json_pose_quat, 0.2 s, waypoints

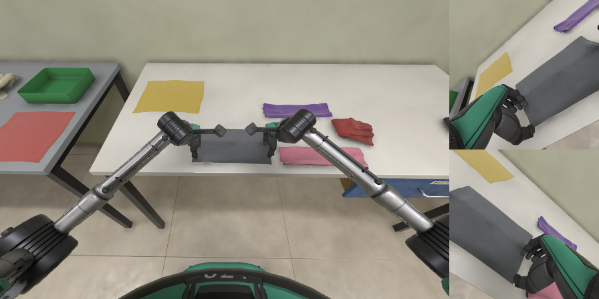R 501 -151 854, -6 0 -100, 100 1 -6, 40, tips 15 19 124, 21 74 125, 4 74 125, -13 75 122, -28 77 109. L 495 98 853, -5 0 -100, -100 -1 5, 40, tips 15 -19 124, 21 -74 126, 4 -74 125, -12 -75 121, -27 -77 109. Base. Head 0 49. Camera 104 0 1359, 61 0 -79, 0 -100 0
{"right": {"position": [0.501, -0.151, 0.854], "rotation": [0.021, -0.703, -0.711, 0.019], "gripper": 0.040, "thumb": [0.015, 0.019, 0.124], "index": [0.021, 0.074, 0.125], "middle": [0.004, 0.074, 0.125], "ring": [-0.013, 0.075, 0.122], "little": [-0.028, 0.077, 0.109]}, "left": {"position": [0.495, 0.098, 0.853], "rotation": [0.019, 0.711, -0.702, -0.016], "gripper": 0.040, "thumb": [0.015, -0.019, 0.124], "index": [0.021, -0.074, 0.126], "middle": [0.004, -0.074, 0.125], "ring": [-0.012, -0.075, 0.121], "little": [-0.027, -0.077, 0.109]}, "base": [0.000, 0.000, 0.000], "head": [0.001, 0.850]}

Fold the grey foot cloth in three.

{"right": {"position": [0.499, -0.151, 0.854], "rotation": [0.039, -0.702, -0.710, 0.038]}, "left": {"position": [0.493, 0.098, 0.854], "rotation": [0.035, 0.711, -0.702, -0.035]}}
